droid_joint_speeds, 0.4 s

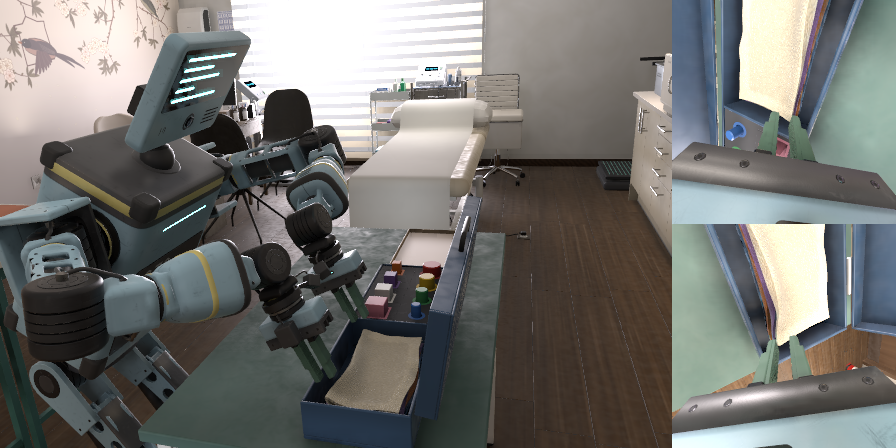R joints 127 51 -101 117 -112 74 -18, 544 -225 108, 43 0 -90, 90 -1 43, 17. L joints 134 9 -109 97 -103 71 1, 546 -11 107, 43 0 -90, -90 1 -43, 16. Torso joints 375. Base. Camera 850 -1016 654, -30 90 -32, 95 30 -7

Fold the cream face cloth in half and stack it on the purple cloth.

[0.21, 0.02, 0.06, 0.03, 0.46, 0.22, -0.11, 0.82, 0.14, 0.04, 0.14, 0.03, 0.39, 0.14, -0.14, 0.83, 0.000, 0.000, 0.000, 0.000]
